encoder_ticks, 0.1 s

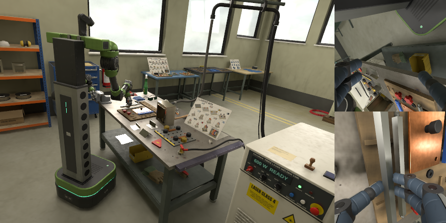R joints -17 23 79 7 -94 136, 559 -109 811, -23 -44 -87, -41 -77 50, 10, tips 0 -17 144, 12 11 146, -12 11 146. L joints 0 -26 142 16 -103 -130, 252 98 902, -31 -66 -69, 68 35 -64, 89, tips 0 54 145, 12 -53 147, -12 -53 147. Torso joints 597. Base. Camera -1273 -1316 1617, 86 35 -36, 41 -91 10
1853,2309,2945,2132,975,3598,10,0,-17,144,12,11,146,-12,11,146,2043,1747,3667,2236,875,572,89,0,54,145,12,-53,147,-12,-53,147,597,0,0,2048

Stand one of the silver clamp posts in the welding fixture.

1890,2298,3089,2146,879,3559,0,0,12,128,12,-12,133,-12,-15,133,2042,1745,3667,2235,877,572,89,0,54,145,12,-53,147,-12,-53,147,598,0,0,2048
